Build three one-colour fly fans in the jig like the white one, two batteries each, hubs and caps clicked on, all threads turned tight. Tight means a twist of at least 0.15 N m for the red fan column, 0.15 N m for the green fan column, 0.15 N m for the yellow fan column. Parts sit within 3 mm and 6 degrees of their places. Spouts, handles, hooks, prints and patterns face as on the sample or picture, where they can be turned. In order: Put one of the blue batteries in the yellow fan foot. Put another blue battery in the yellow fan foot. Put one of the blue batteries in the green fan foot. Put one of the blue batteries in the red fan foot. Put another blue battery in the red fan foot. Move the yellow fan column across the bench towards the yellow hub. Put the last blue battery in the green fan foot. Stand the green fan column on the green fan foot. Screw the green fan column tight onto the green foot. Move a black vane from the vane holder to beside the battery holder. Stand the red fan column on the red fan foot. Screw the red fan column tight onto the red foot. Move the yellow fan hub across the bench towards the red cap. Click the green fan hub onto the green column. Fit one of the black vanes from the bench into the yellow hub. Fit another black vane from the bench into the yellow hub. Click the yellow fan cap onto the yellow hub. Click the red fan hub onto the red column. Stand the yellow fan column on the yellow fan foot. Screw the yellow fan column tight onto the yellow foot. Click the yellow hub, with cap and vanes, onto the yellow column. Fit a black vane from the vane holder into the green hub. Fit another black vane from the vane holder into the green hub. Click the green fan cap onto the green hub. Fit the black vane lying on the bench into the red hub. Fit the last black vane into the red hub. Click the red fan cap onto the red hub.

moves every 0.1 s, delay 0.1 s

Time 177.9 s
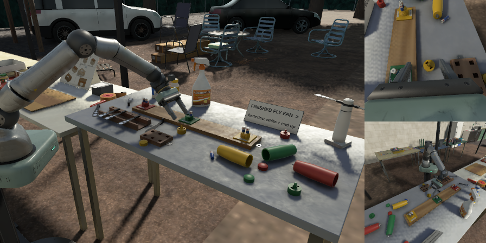C524 R499623536555571456438499422071e407539509

R532502457500503500500
R532503457500502499500
R532503457500502499500
R532502458500503500500
R532502458500503500500
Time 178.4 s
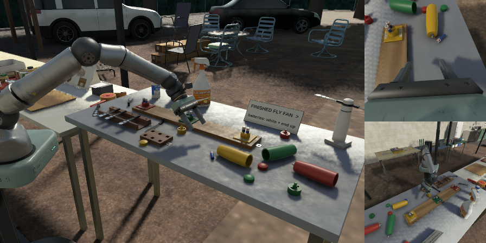C524 R517624513553571453434500425071e414544499

R532503457500502499500
R532503457500502499500e515524481
R532503458500503500500
R532503458
R528502464500502499500
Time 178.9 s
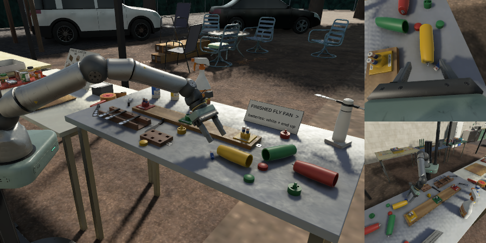C524 R534626489550571451430499429071e422557490

R522501470
R514501482499501499500
R506500493
hold
hold
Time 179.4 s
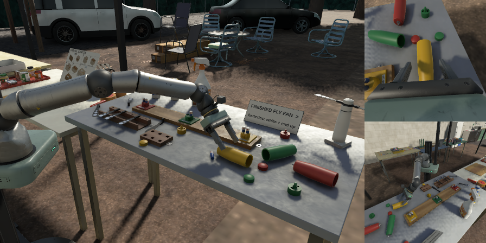C524 R543626478549570449428500430071e427569487

R500500500
R500507500
R500518500501500500500
R500526501
R500525500
R500518500
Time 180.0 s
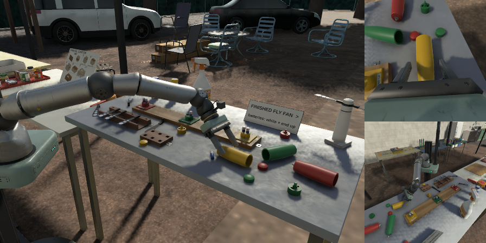C524 R543633478549571450428500430071e428572487

R500508500
hold
hold
R500499500500500501462
hold
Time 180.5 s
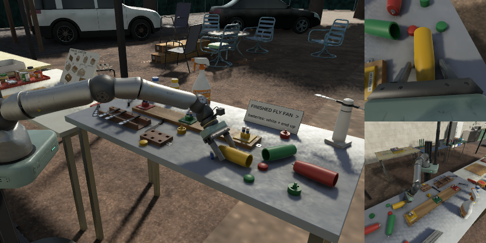C524 R543638478549571450428500430071e428574487

hold
hold
hold
hold
R499499502
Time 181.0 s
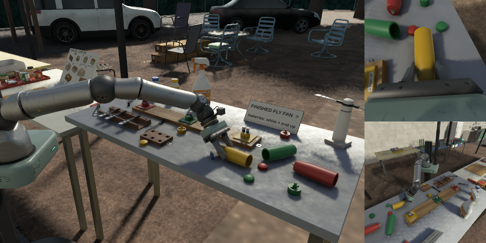C524 R543638478549571450428500430044e428575488

R493491510500499499500
R486482521
R478482533500498500500
R473490542e488469513
R470495546499498500500e488473514
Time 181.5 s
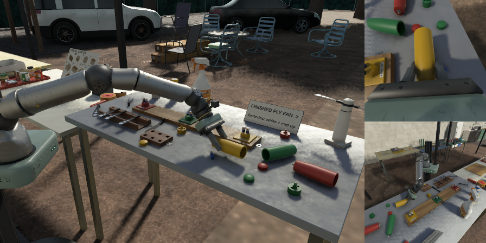C524 R537632487551571451430500429043e425564490

R469498547500497500500e489477517
R469500546
R472501542500498500500
R480508531
R488513518500499501500
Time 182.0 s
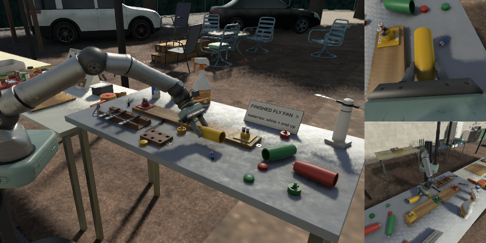C524 R521631512553570453433500426043e418551499

R495511508
hold
hold
hold
R501504500500500499500
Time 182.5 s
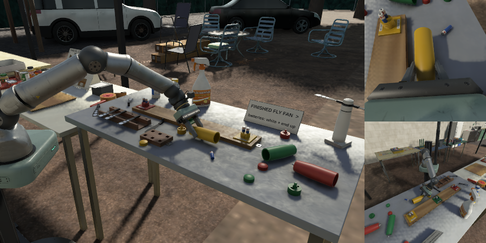C524 R517635517553571453434500425043e418552502

R501507500
R500508500
R500505499
hold
R500502500
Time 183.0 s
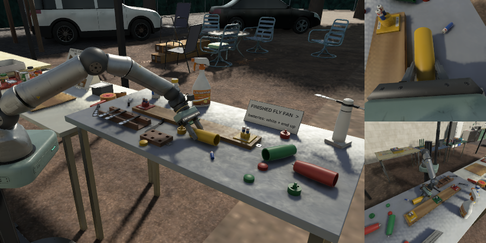C524 R518637517553570453434500425043e418553502

hold
hold
R500502500499500500518
hold
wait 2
R500493500
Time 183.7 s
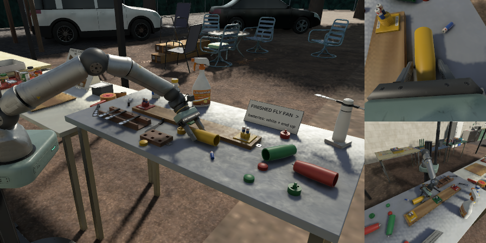C524 R518638517553570453434500425061e419554503

R500481500
R501471498501501500500
R502469494502502501500
R504473484504506503500
R508477472507510504500
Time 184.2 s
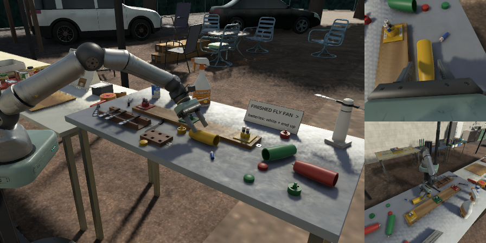C524 R518626515551572453432501427061e416549501

R511486462508513505500
R513496456509514506500
R513506456508514506500
R512513458507514506500
R509517467506513505500
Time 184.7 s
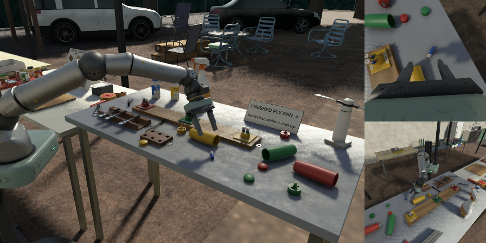C524 R524623493531583454415502447061e421555491

R507519477504510504500
R504514486502507502500
R502507495
hold
hold
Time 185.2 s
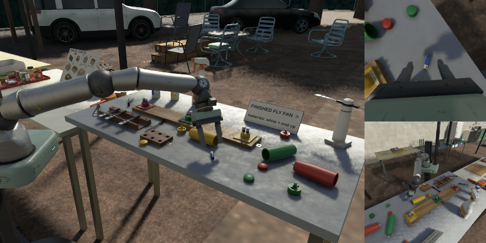C524 R527629484521587455409501459061e427570489

R500500500
R500500500500500500471
R500500500
hold
hold
R500506500
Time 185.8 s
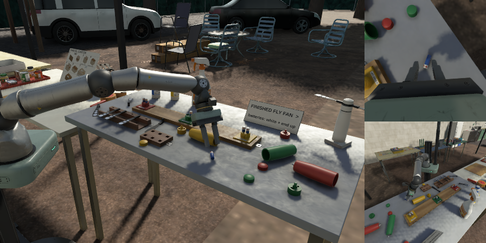C524 R527629484521587455409500459032e427570489

R500517501
R499523501500500501500
R499522501
R500516501
hold
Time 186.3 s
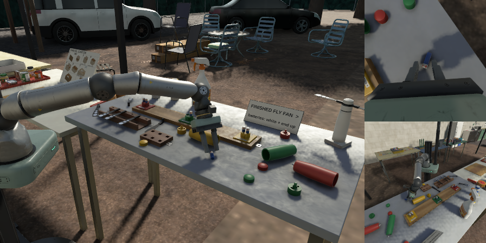C524 R527638485520587455409500459032e428573489

hold
R500499499
hold
hold
R500500500500500500476
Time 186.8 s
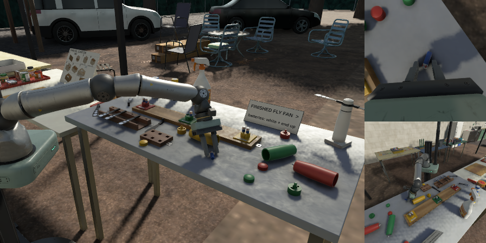C524 R527640485520587455409500459032e428574489

hold
hold
hold
R500499501500501500500
R499490504501503497497e498491496
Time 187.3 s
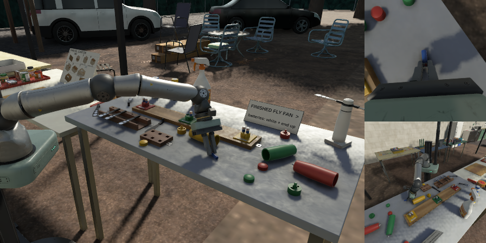C524 R527639485520587455409500459012e428574489

R498479507502505494497
R497476511504508491505
R496481516506511489500
R496483517507512488500
R495482516507512488500
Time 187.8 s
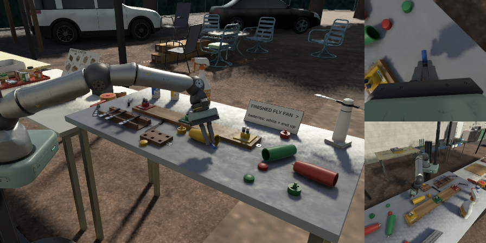C524 R525630490527587458405516473012e425564488

R495483517507511488500
R496483517507511488500
R496483516508512488500
R496483516509512488500
R495482516509511489500
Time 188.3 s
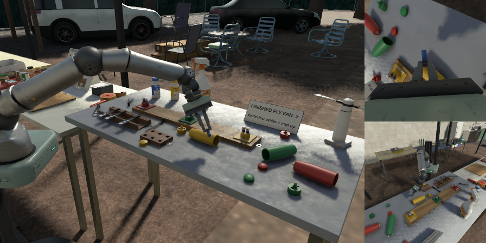C524 R523620499538585463409540498012e419550489

R495484517508511489500
R495487518509511489500
R495489520509511489500
R494492520510511489500
R494495522510511489500
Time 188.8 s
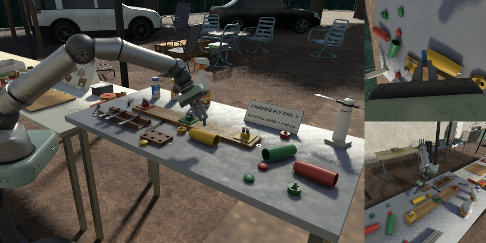C524 R520613509549581468422557525012e413540492

R493497522510511489500
R493499523510511490500
R493499523511510490500
R493499523511510490500e492493510
R493499523512510490500
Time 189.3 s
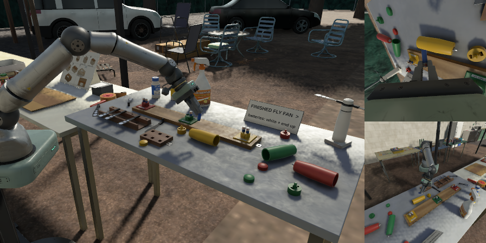C524 R516612522559576473442563551012e407535498

R493500523512510490500
R493499524512510490500
R493498524512510490500
R493499523513510491500
R493500523513509491500
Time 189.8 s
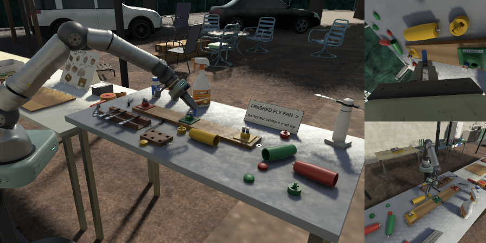C524 R512611535568570478465557574012e402532506

R493499524513509491500
R493498524513509491500
R493499523514509491500
R493499523514508491500
R493499523514508491500
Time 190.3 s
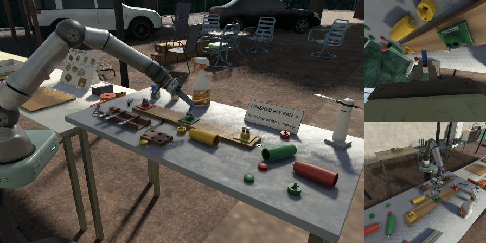C524 R509611547576563483488540591012e397530515

R493499523514508491500e493501513
R493500522515507492500e494502512
R494503519515507492500
R496509513515507492500
R499515507514506493500
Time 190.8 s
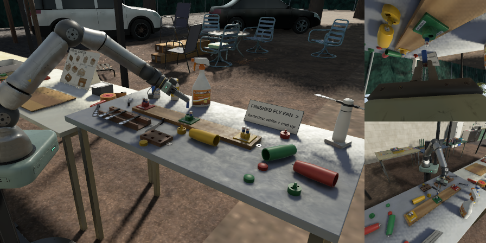C524 R505611559583554488506514599012e393531523

R500520502510504495500
R500521501505503497500
R500513500
R500504500501500500500
hold
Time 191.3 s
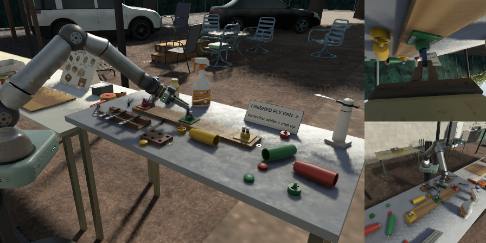C524 R505620560586550489512501599012e393536528

R500500500
hold
R500502501500500498500
R500504501501500497500
R500507501
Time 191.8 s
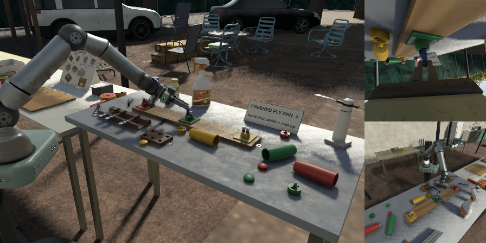C524 R505620560587549490512500599012e393536529

R501508499500500499500
hold
R500502500
hold
hold
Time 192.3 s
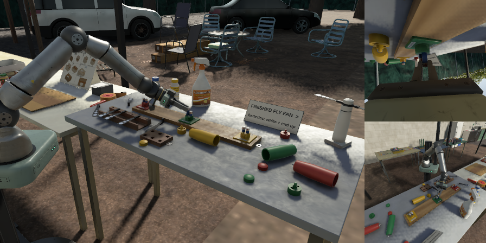C524 R505623560587548490512499599012e394538530

R500507500
R500513500
R500511500
hold
hold
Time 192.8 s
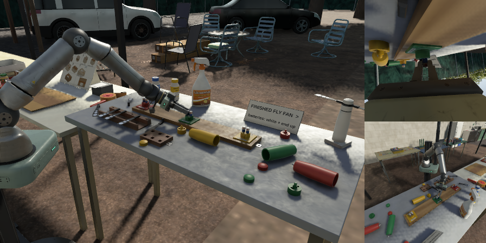C524 R505626560588547490512499599012e395539531

R500501500500501500514
hold
hold
hold
hold
Re492501511
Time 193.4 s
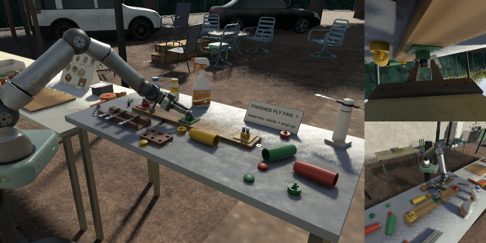C524 R505627560588547489512499599026e395540531

R500500500e484504522
Re481507526
Re481509526
Re481511526
Re481513526
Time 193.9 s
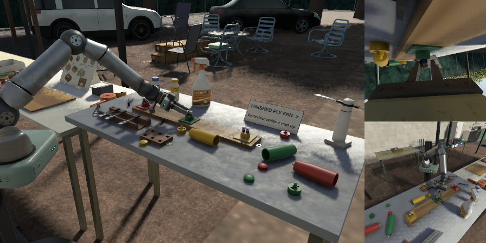C524 R505627560587547490512499599026e387543542

Re482515525
Re483517523
Re484518521
Re486517518
Re489514514
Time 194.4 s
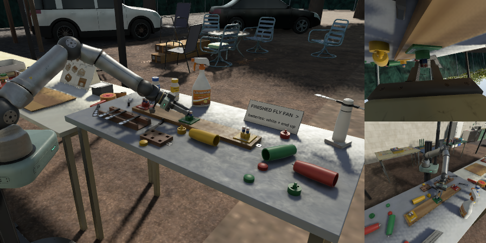C524 R505627560587547490512499599026e378551555

Re492512511
Re495510508
Re495508506
R500500500e496507505
Re497506504
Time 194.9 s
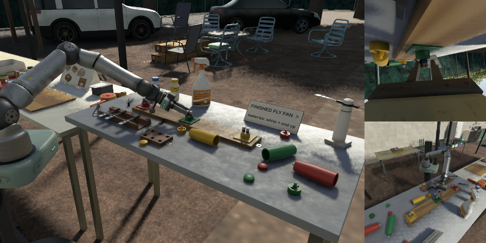C524 R505627560587547489512499599026e373557560

hold
Re498504503
hold
Re498504503
hold
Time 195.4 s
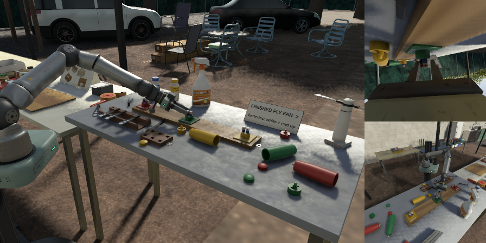C524 R505627560588547489512499599026e372560562

hold
Re498503502
hold
hold
R500493500e498496499
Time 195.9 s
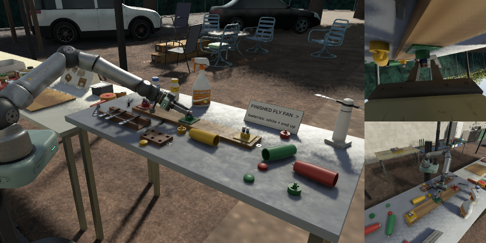C524 R505627560588547489512499599026e371561563

R501478499501500500500e497486495
R503472495504502499500
R508478488510505498500
R512487484515507498500
R514491482517507497500
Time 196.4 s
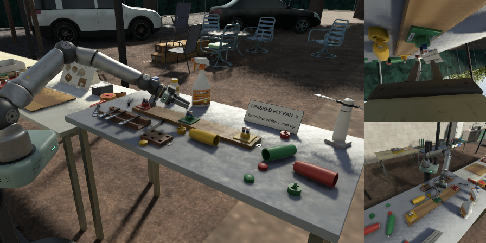C524 R507617558588547490516492598026e372555560

R513492483517507497500
R513494483517507498500
R513493482517507497500
R514494482517508497500
R513496482517508498500
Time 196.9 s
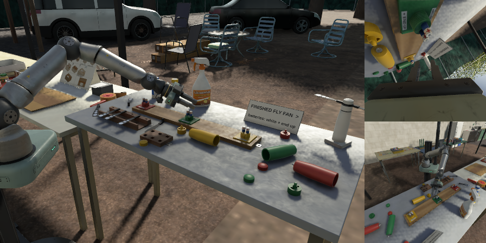C524 R514613548589545492528460587026e379550553

R514496481517507498500
R513497481516507498500
R513499482516507498500
R513499482517507497500
R514499481517507497500
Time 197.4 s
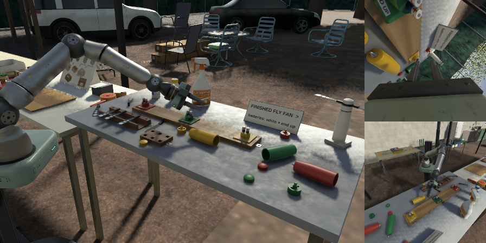C524 R521611538590544494537434566026e387546545

R514500481517507498500
R514500481517506498500
R514500481517506498500
R514499482517507498500
R513499482517507498500
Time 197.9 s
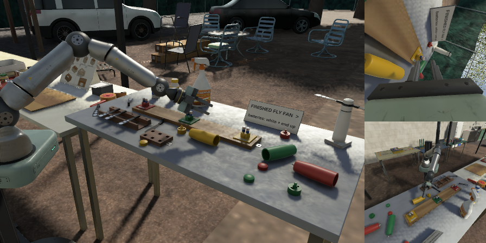C524 R529611527591542496540416535026e397543532

R513500481517506498500e515497475
R514500481518506499500e515498474
R514500482518506499500e514499473
R513500481517506498500e514499472
R513499481517506498500
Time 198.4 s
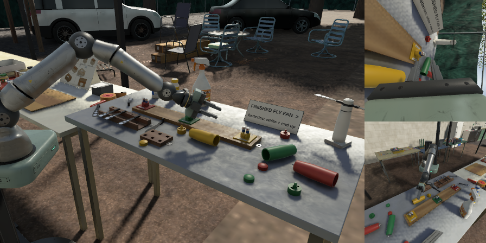C524 R537611517592540498540408500026e405542519

R514499481517506499500
R514499481518506499500
R513501481518506499500
R513500481517506498500
R514500482517506499500
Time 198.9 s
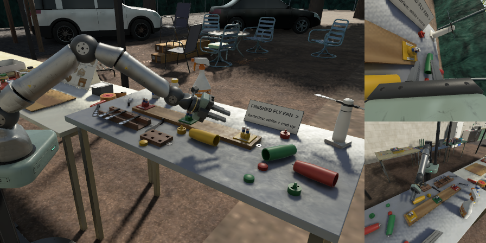C524 R544611507592538500536413466026e412543504

R514501482518506499500
R513501482518506499500
R512503483517506499500
R512507484517505499500
R512511485518505499500
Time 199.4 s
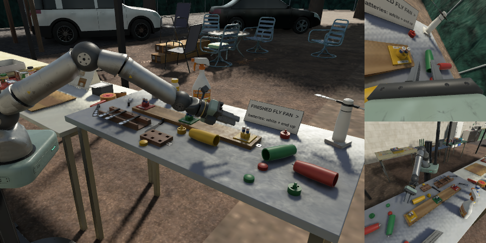C524 R552611497593536501528429435026e418547490

R511512485518506499500
R509514487517505499500
R509517487518505499500
R510517486518505499500
R510517488518505499500
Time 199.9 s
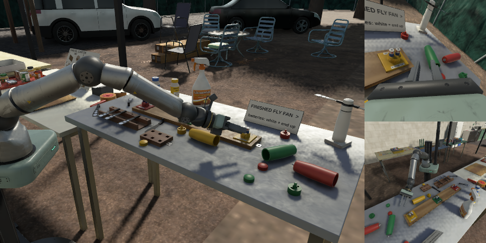C524 R558618489594534503519455413026e423557476

R509516487517505499500
R509517487517505500500
R509517488518505500500
R508515489516505499500e504525486
R507511490512503499500e503520491
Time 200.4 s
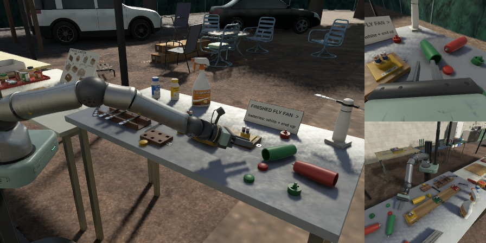C524 R563628482595532505509487401026e426571465

R504507494508502500500e502513494
R502504497504501500500e501507497
hold
hold
hold
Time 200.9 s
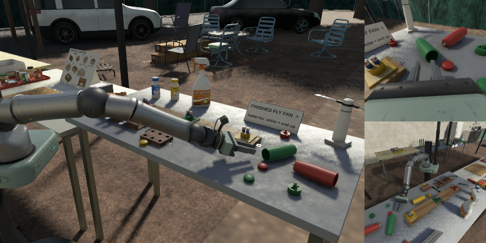C524 R565631479595531505506500400026e427578462

R511503502
R523507502
R525510502
R520507500
R512503502
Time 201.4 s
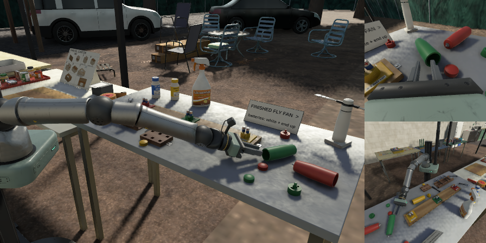C524 R573634480595531506506500400026e430590470

hold
R500498500500500499500
hold
R500500500
R500500501500500500474
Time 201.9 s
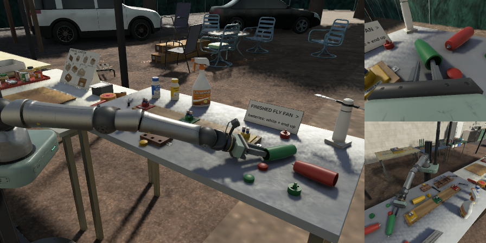C524 R576635480595530506506500400026e431599476

hold
hold
hold
R500500499
R494493498499498502500
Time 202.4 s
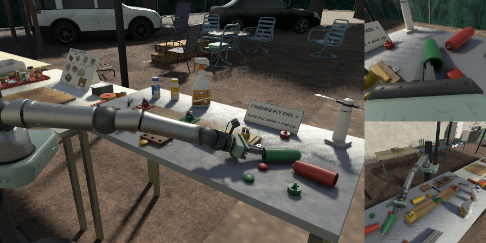C524 R576635480595530506506500400005e431599476

R487482498499496503500
R476473497499493504500
R466472498499489505500
R458471497499486506500
R454474496498484506500
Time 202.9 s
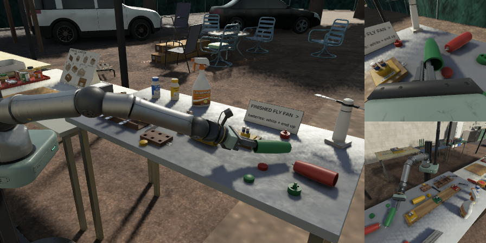C524 R563623479591537517519499402005e426576459

R453482495499483505500
R453489492500482504500
R453495491500481503500
R453499490501481502500
R454501489502481501500e469518452
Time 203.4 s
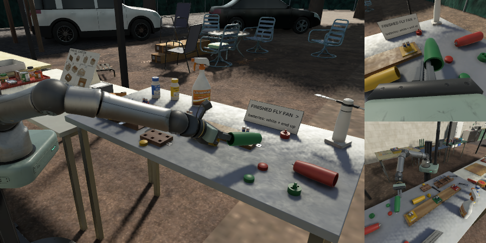C524 R537616475578544544549499413005e410562431

R455501489503481499500
R460506489504482498500
R468512489504482497500
R478520489505483496500
R486526489506484495500
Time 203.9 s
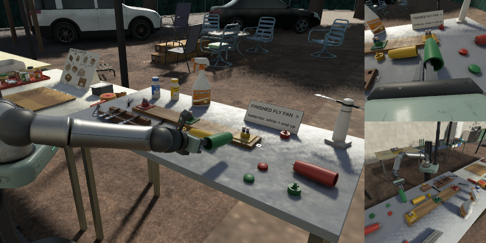C524 R516619470560539570576501434005e395574410

R493528492505487496500
R497526495503493497500
R498519498501497499500
R499510499501499500500
hold
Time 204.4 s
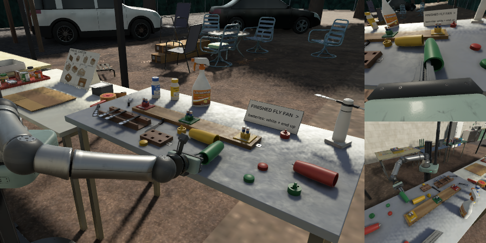C524 R513631467550531581585500448005e396593408

hold
hold
R501504500
R501507499
R501507499
R500505500
